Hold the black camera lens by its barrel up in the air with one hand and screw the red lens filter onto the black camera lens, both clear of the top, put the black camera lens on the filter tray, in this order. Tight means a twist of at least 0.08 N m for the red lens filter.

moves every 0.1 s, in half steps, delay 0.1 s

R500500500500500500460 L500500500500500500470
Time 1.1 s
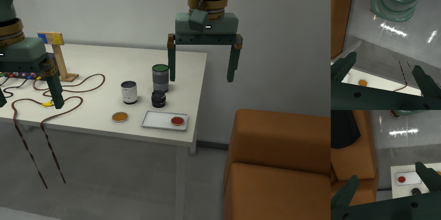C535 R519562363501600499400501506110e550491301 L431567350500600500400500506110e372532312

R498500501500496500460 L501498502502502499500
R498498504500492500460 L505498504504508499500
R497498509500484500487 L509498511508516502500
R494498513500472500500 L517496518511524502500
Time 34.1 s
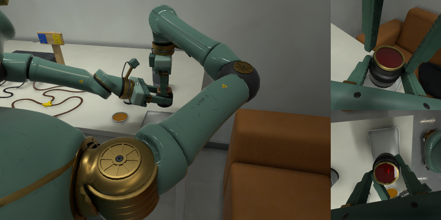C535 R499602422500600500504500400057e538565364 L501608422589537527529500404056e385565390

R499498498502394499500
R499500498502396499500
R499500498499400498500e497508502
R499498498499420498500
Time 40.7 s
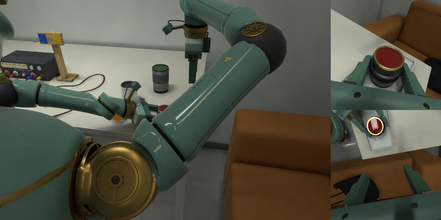C535 R521590420500600500516500599068e540541351 L501627422589537527529500404056e385584390

hold
hold
hold
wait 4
L499498498500500500524
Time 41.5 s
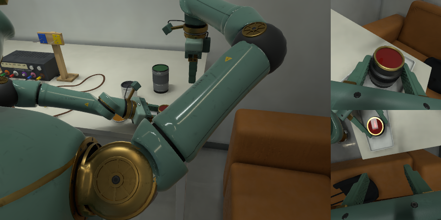C535 R521590420500600500516500599068e540541351 L501627423589537527529500404056e385584390

hold
hold
hold
L499498498
L489492495499500503500
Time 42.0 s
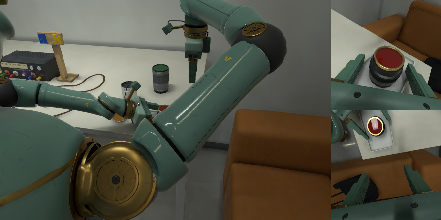C535 R521590420500600500516500599068e540541351 L501627422589537527529500404080e385584390

L477480491
L461460488
L448440484
L443434483
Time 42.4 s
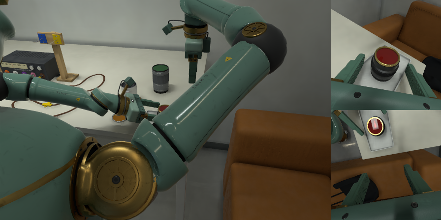C535 R521590420500600500516500599068e540541351 L494621421589538527529500404080e380580392

L446440483
L461456488
L478474493
L492488496
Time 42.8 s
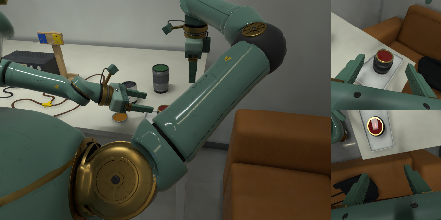C535 R521590420500600500516500599068e540541351 L484610418589538527529500404080e367568394

L498496497
hold
hold
hold
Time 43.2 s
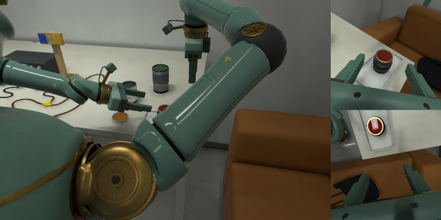C535 R521590420500600500516500599068e540541351 L484609417589538527529500404080e366568394

hold
hold
hold
hold
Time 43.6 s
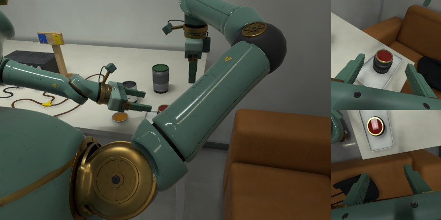C535 R521590420500600500516500599068e540541351 L484609417589538527529500404080e366568394

done
